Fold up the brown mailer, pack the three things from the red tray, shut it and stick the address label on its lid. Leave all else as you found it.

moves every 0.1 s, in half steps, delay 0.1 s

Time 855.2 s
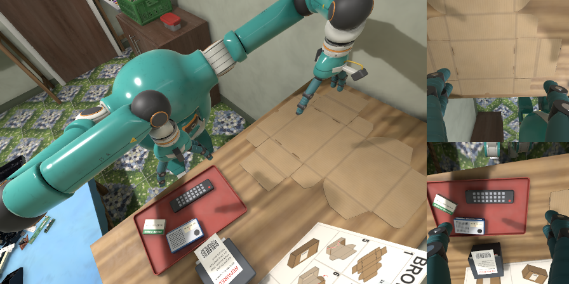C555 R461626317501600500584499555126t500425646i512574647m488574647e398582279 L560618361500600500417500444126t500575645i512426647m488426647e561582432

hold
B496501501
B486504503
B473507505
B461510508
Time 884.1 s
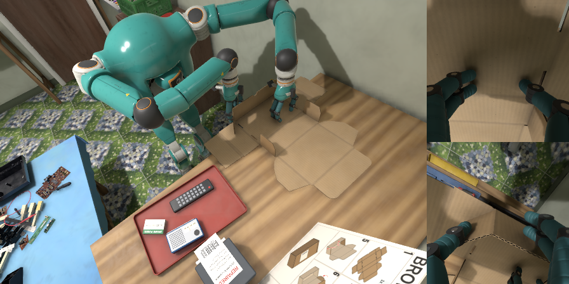C555 R498661397503600496527503596065t500458645i512540647m488540647e438608354 L549673398507599488580502560060t500539646i512462647m488462647e548605479

R520500502498456502500t500499500i500488500m500501500
R520500504500462502500i500488500 Lt500501499
R517500506500468502500i500488500
R511500505500472502500i500487500
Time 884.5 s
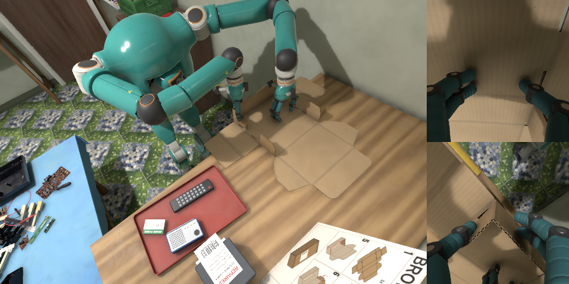C555 R502661397503600496499504600056t500460646i512529647m488537647e440607357 L549673398507599488580502560060t500539646i512462646m488462647e548605479

R509502505498476500500t500504500i500497500m500497500
R509502505498478500500t500515498i500494497m500489499 Lt500500501
R508500505500478500500t500525495i500488495m500481497
R508500505500478502500t500526493i500483493m500480496
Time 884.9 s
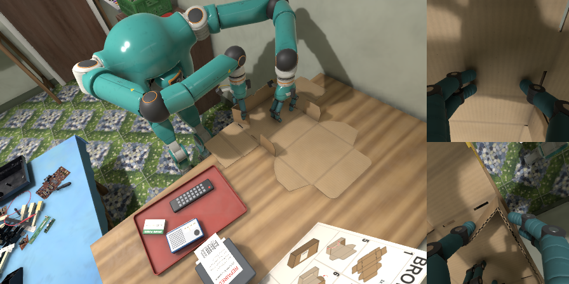C555 R504661399503600496479505598050t500462645i512522647m488536647e441607359 L549673398507599488580502560061t500540645i512462646m488462647e548605479

R508500505500478502500t500520494i500479492m500482495 Lt500499500
R506500505500480500500t500513497i500478493m500483496
R506500505498480500500t500505501i500484496m500490499e504490504
R506500505498480502500t500503501i500488497m500494500
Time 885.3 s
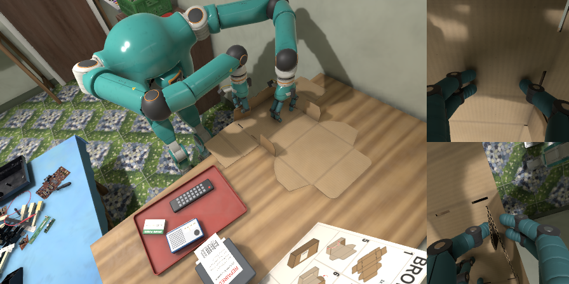C555 R505661400503600496464505593008t500486640i512508642m488515642e442607360 L549673398507599488580502560060t500539646i512462646m488462647e548605479

R505500507500480502500t500507498i500488496m500495499
R505500507500480500500t500510496m500495498
R505502507500480500500t500515494i500484494m500491498
R505502509500482500500t500516494i500482493m500492498
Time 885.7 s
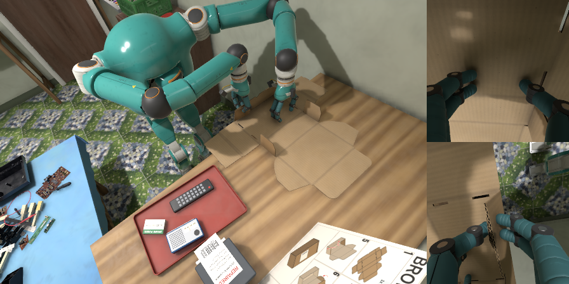C555 R505661401503600496450505586005t500485642i512505644m488509642e443606361 L549673398507599488580502560060t500539646i512463646m488462647e548605479

R505502511500486500500i500481492 Li500499501
R507504513t500515494i500481492 Li500498501
R507504513t500512495i500486495m500497499 Li500497501
R507506513t500509497i500489496m500499500 Li500495502
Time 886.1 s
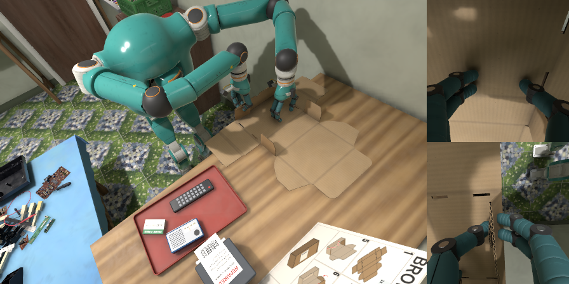C555 R506660402503600495442506581004t500485643i512505645m488506642e443606362 L549673398507599488580501560058t500539646i512465646m488462647e548605479

R507506513t500507498i500490497m500501501 Li500494502
R505506511t500505499i500492497m500503501 Li500493502
Rt500503499i500493498m500504501 Li500491502
Rt500501500i500494498m500505502 Li500490502
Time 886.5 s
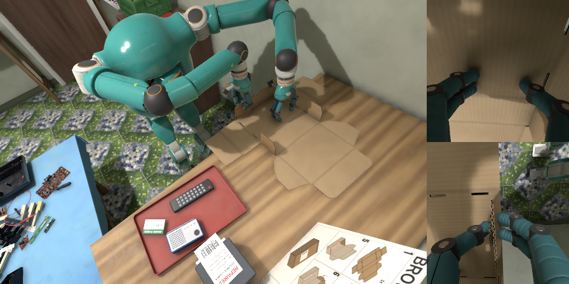C555 R506660404503600495442506581005t500484644i512506646m488507643e444606363 L549673398507599488580501560058t500539645i512467646m488462647e548605479

Rt500499500i500495498m500505502 Li500490502
Ri500496498m500504502 Li500489502
Rt500499500m500503501 Li500488502
R502494500i500498499m500501500 Li500487502
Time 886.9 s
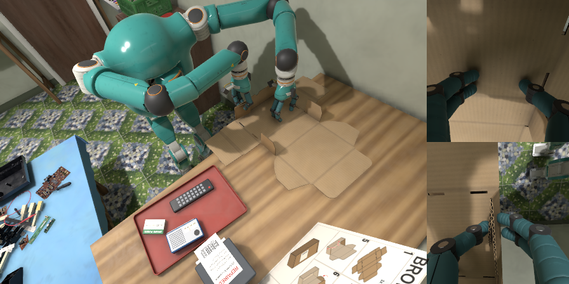C555 R506661405503600495442506581010t500482645i512506646m488513645e444606363 L549673398507599488580501560057t500539645i512466646m488462647e548605479

R502474500t500501500i500500501m500499499 Li500487502
R498450496502506500500t500499500i500502500m500499499 Lt500501500i500486502
R491430489504516496500t500498500i500502500m500501500 Li500486502
R480434482509530491500t500496500i500503499m500504500 Li500485502
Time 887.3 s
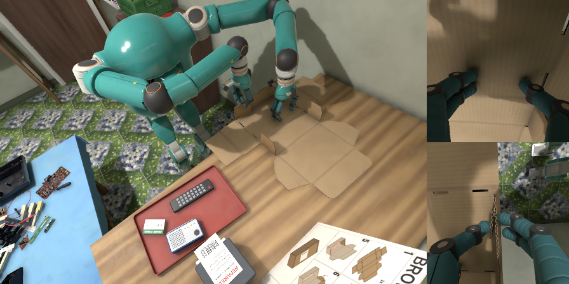C555 R506655405503600496443505582012t500481645i512508647m488513645e444603363 L549673398507599488580501560058t500539645i512465646m488462647e548605479

R471462475513544487500t500493500i500510500m500508501e460488443
R465486470518552486500t500490500i500520500m500512501e451504434 Li500485502
R461496470518554486500t500493500m500511501 Li500484502
R461500470518554486500t500497501i500512500m500508501
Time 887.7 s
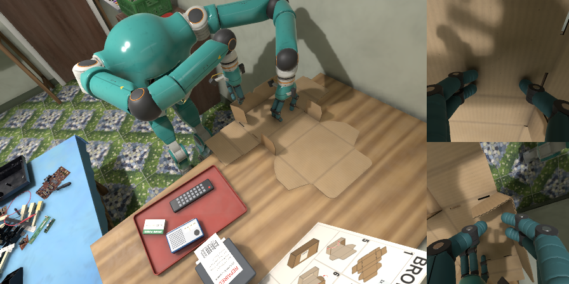C555 R499645399514599504475500597031t500473645i512520647m488521646e433601349 L549673399507599488580501560059t500539645i512464646m488462647e548605479

R463500468518556484500t500499501 Li500483502
R461502468518554486500 Li500483502
R458506465520554486500 Li500482502
R451514456523554489500 Li500483501
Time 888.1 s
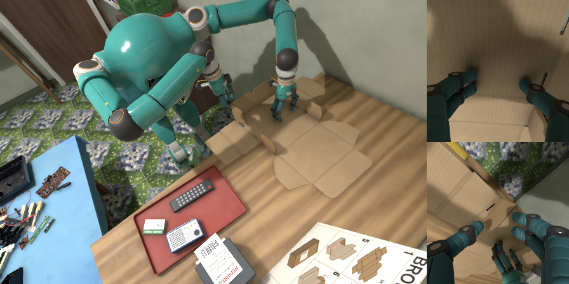C555 R491645392528596508516487598039t500471646i512528647m488527646e419606336 L549673399507599488580501560060t500539645i512462647m488462647e548605479

R440528445527552491500
R432540438529552491500
R425548431531552491500e360550458
R431554436529546491500e360544472
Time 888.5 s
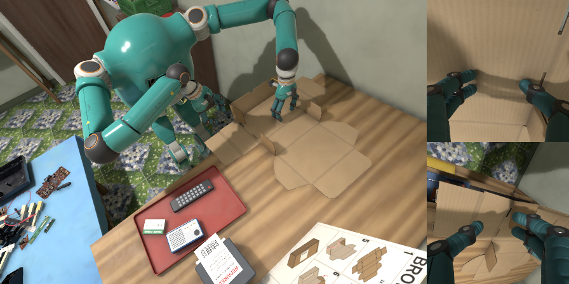C555 R479651382539591512547469582040t500471646i512528647m488527646e401614328 L550673399507599488580501560060t500539645i512462647m488462647e548605479

R443564447525538493500
R464576466517526496500 Li500489501
R487580487508512499500 Li500490501
R508570505 Li500491501
